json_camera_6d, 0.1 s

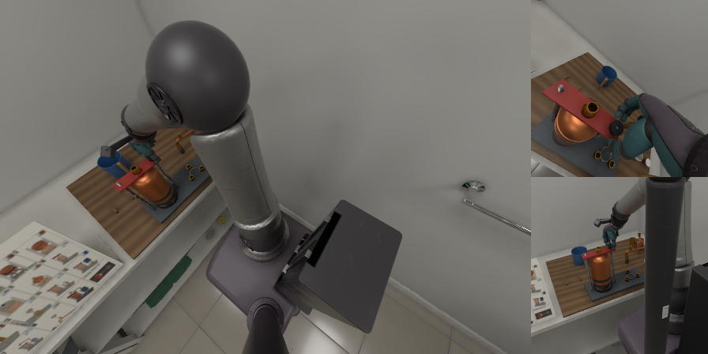R -405 -73 648, 1 52 86, -84 -45 28, 41, tips 15 19 124, 24 75 125, 7 75 125, -10 40 66, -21 39 59. Base. Camera 1547, 0 -51 -86
{"arm": {"position": [-0.405, -0.073, 0.648], "rotation": [-0.536, 0.725, -0.434, -0.844, -0.455, 0.284], "gripper": 0.041, "thumb": [0.015, 0.019, 0.124], "index": [0.024, 0.075, 0.125], "middle": [0.007, 0.075, 0.125], "ring": [-0.010, 0.040, 0.066], "little": [-0.021, 0.039, 0.059]}, "base": [0.000, 0.000, 0.000]}

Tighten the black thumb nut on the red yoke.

{"arm": {"position": [-0.405, -0.075, 0.649], "rotation": [-0.215, 0.837, -0.504, -0.977, -0.182, 0.113], "gripper": 0.041, "thumb": [0.015, 0.019, 0.124], "index": [0.024, 0.076, 0.125], "middle": [0.007, 0.075, 0.126], "ring": [-0.010, 0.041, 0.066], "little": [-0.021, 0.039, 0.059]}, "base": [0.000, 0.000, 0.000]}
